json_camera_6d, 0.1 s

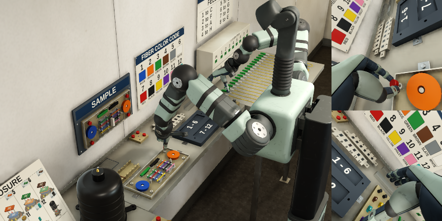R 240 -103 2118, 2 86 51, -85 -26 46, 81, tips 13 -10 103, 18 89 104, 3 90 105, -11 90 102. L -4 150 1969, 2 83 56, 14 56 -82, 5, tips 13 -26 104, 14 -49 105, 5 -38 54, -9 -36 48. Base. Camera 1194, -2 -85 -52
{"right": {"position": [0.240, -0.103, 2.118], "rotation": [-0.523, 0.447, -0.726, -0.852, -0.255, 0.457], "gripper": 0.081, "thumb": [0.013, -0.010, 0.103], "index": [0.018, 0.089, 0.104], "middle": [0.003, 0.090, 0.105], "ring": [-0.011, 0.090, 0.102]}, "left": {"position": [-0.004, 0.150, 1.969], "rotation": [0.990, -0.094, 0.106, 0.140, 0.557, -0.819], "gripper": 0.005, "thumb": [0.013, -0.026, 0.104], "index": [0.014, -0.049, 0.105], "middle": [0.005, -0.038, 0.054], "ring": [-0.009, -0.036, 0.048]}, "base": [0.000, 0.000, 0.000]}

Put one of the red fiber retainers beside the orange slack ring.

{"right": {"position": [0.240, -0.103, 2.118], "rotation": [-0.523, 0.447, -0.725, -0.852, -0.255, 0.457], "gripper": 0.081, "thumb": [0.013, -0.010, 0.103], "index": [0.018, 0.089, 0.104], "middle": [0.003, 0.090, 0.105], "ring": [-0.011, 0.090, 0.102]}, "left": {"position": [-0.004, 0.152, 1.971], "rotation": [0.990, -0.096, 0.103, 0.139, 0.555, -0.820], "gripper": 0.000, "thumb": [0.014, -0.030, 0.103], "index": [0.014, -0.045, 0.104], "middle": [0.005, -0.038, 0.055], "ring": [-0.009, -0.036, 0.049]}, "base": [0.000, 0.000, 0.000]}
